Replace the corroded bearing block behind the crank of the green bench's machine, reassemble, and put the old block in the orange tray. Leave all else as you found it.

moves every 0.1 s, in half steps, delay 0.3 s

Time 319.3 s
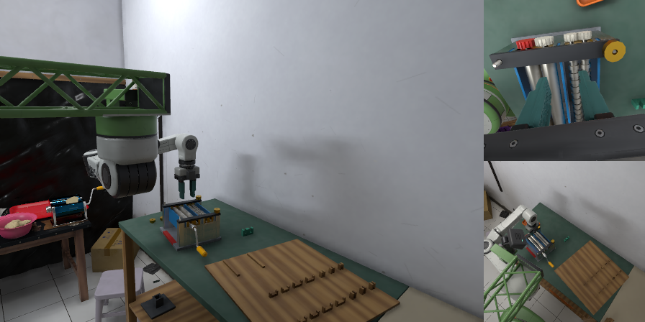C511 R441604551500600500567500574038e373558505

R428548548501402502500
R438574540501418502500e496536489
R452592531500436500500e501544489
R465590522500454500500e506546492
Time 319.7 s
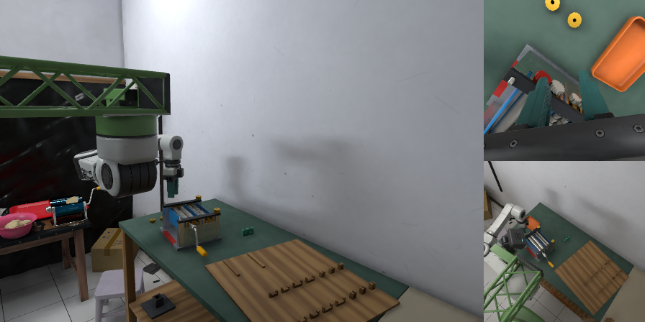C511 R424608563500600500494500600038e369562502

R477574514501470502500e506538492
R488544508503482501500e505524496
R495518504e501510497
R500504500
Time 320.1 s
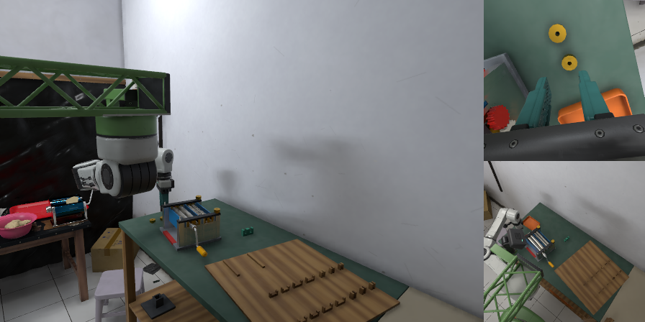C511 R414627569500600499452501588038e370571500

hold
hold
R500510500
R502522499
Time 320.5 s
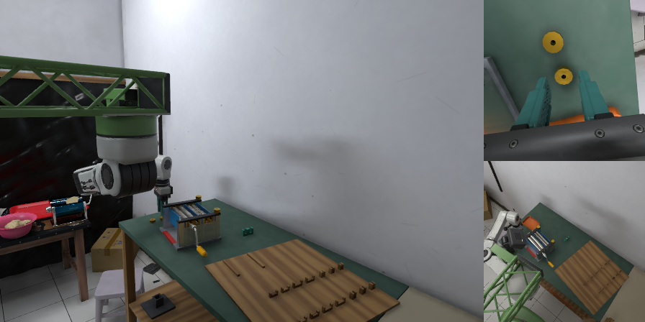C511 R413631570500600500447500585038e370572499

R502528499
R502526499499500498500
R499524498
R500520500
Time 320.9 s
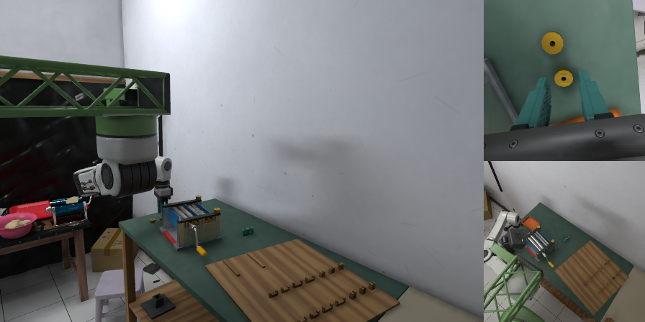C511 R414634570500600500447500585038e371574499

R500510500
hold
hold
R500500500500500500462
